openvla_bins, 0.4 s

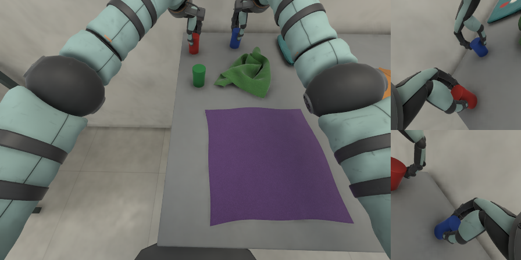R 144 -341 508, -2 43 90, -19 -89 42, 30, tips 13 14 104, 18 57 105, 3 58 105. L -4 -309 488, 3 43 90, -39 83 -39, 30, tips 13 -17 104, 18 -60 105, 3 -59 105. Base. Head 0 35. Camera 313, 0 -50 -86

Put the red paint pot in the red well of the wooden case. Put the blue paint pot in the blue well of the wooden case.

128 126 125 128 128 128 50 128 128 128 128 128 128 128 128 128 128 126 125 128 128 128 47 128 128 128 128 129 127 128 128 128 128 128 128 128 128
